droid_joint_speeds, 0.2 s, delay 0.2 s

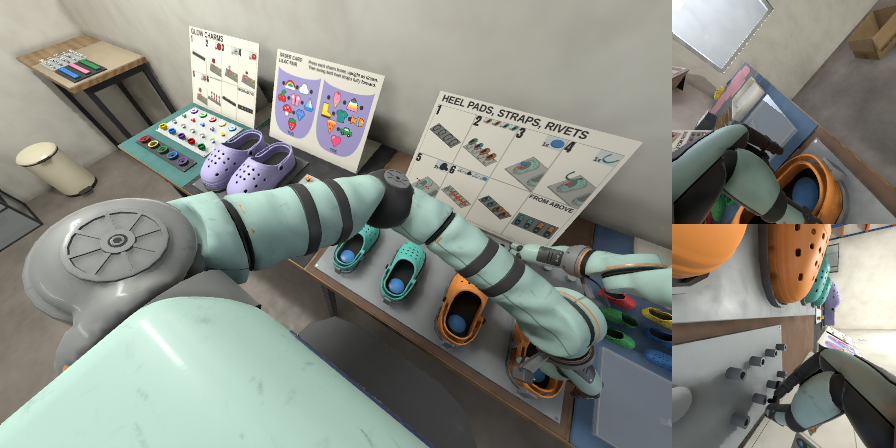R joints 86 45 -124 72 27 30 -6, 578 -162 29, 60 16 -79, -27 96 -1, 1, tips 13 30 104, 14 51 105, 6 37 59. L joints 80 -2 -86 77 77 -48 24, 307 -252 63, 2 -1 -100, -1 100 -1, 54, tips 13 6 104, 13 -85 105, 6 -37 61. Torso joints 289. Base. Camera 95 40 594, 43 35 -83, 57 -82 -5

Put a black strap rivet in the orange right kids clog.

[0.03, 0.03, -0.01, 0.04, -0.01, -0.01, 0.02, 1.00, 0.003, -0.005, 0.004, 0.000, 0.000, 0.000, 0.000, 0.000, 0.000, 0.03, 0.01, 0.03, 0.01, 0.05, -0.03, 0.00, 0.32, 0.000, 0.000, 0.000, 0.000, 0.000, 0.000, 0.000, 0.000, 0.000, -0.001, 0.000, 0.000, 0.00]
